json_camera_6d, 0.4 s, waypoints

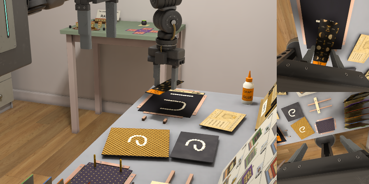R -79 -112 810, 0 94 33, -34 31 -89, 110. L 88 -26 1303, -1 95 33, 84 18 -50, 51. Base. Camera 493, 0 -95 -33
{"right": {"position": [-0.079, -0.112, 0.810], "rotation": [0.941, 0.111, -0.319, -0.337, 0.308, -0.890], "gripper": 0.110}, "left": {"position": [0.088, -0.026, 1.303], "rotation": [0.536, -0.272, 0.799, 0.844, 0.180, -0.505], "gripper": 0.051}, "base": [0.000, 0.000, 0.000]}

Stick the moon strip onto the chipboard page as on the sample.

{"right": {"position": [-0.079, -0.112, 0.810], "rotation": [0.941, 0.111, -0.319, -0.337, 0.307, -0.890], "gripper": 0.110}, "left": {"position": [0.112, -0.041, 1.361], "rotation": [-0.078, -0.328, 0.941, 0.997, -0.026, 0.074], "gripper": 0.046}, "base": [0.000, 0.000, 0.000]}
